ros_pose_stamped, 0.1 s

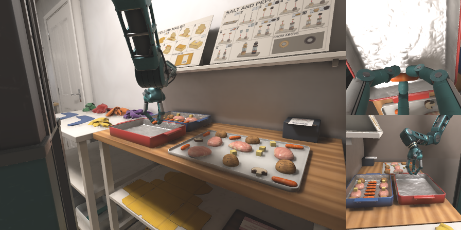R 290 380 85, 2 1 -100, 94 -34 2, 17, tips 0 -15 151, 12 7 151, -18 10 152. Base. Camera -15 -389 270, 45 87 -19, 88 -46 -5
pose: {position: {x: 0.2904, y: 0.3802, z: 0.0848}, orientation: {x: 0.819, y: 0.573, z: 0.010, w: 0.002}}
gripper: {position: 0.0167}
thumb: {thumb_x: 0.0000, thumb_y: -0.0149, thumb_z: 0.1513}
index: {index_x: 0.0122, index_y: 0.0071, index_z: 0.1509}
middle: {middle_x: -0.0181, middle_y: 0.0104, middle_z: 0.1523}
base: {forward: 0.0000, left: 0.0000, turn_left: 0.000}

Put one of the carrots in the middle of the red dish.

pose: {position: {x: 0.2744, y: 0.4251, z: 0.0767}, orientation: {x: 0.777, y: 0.629, z: 0.001, w: 0.001}}
gripper: {position: 0.0023}
thumb: {thumb_x: 0.0000, thumb_y: -0.0126, thumb_z: 0.1503}
index: {index_x: 0.0085, index_y: 0.0054, index_z: 0.1495}
middle: {middle_x: -0.0101, middle_y: 0.0060, middle_z: 0.1484}
base: {forward: -0.0001, left: 0.0000, turn_left: 0.000}
